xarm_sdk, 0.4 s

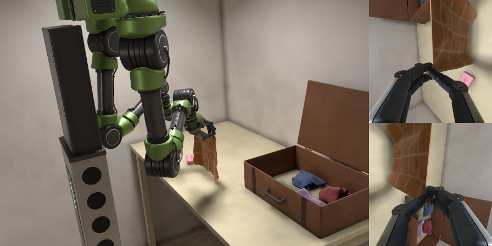R 442 88 262, 76 24 -60, 57 18 80, 0, tips 0 -5 146, 12 0 146, -12 2 147. L 437 279 261, 77 -20 -60, -58 15 -80, 0, tips 0 3 145, 12 -4 147, -12 -3 147. Base. Camera -268 -1254 815, 38 87 -31, 90 -43 -9
right.set_servo_cartesian([442.1, 88.4, 261.7, 127.1, 0.1, 107.7])
right.set_gripper_position(0)
right.move_thumb(0.0, -5.3, 145.7)
right.move_index(11.5, 0.3, 146.3)
right.move_middle(-11.5, 2.3, 147.1)
left.set_servo_cartesian([437.5, 279.4, 261.5, -127.1, 0.0, -104.2])
left.set_gripper_position(0)
left.move_thumb(0.0, 3.4, 145.1)
left.move_index(11.5, -3.9, 147.0)
left.move_middle(-11.5, -3.4, 147.0)
base.move(0.0, 0.0, 0.0)

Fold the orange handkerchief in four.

right.set_servo_cartesian([450.3, 89.4, 237.2, 128.9, 0.1, 107.7])
right.set_gripper_position(3)
right.move_thumb(0.0, 12.7, 136.2)
right.move_index(11.5, -13.1, 139.3)
right.move_middle(-11.5, -12.4, 139.5)
left.set_servo_cartesian([444.7, 279.9, 236.7, -129.1, 0.1, -104.1])
left.move_thumb(0.0, -13.4, 136.1)
left.move_index(11.5, 11.2, 139.3)
left.move_middle(-11.5, 11.8, 139.4)
base.move(0.0, -0.2, 0.0)
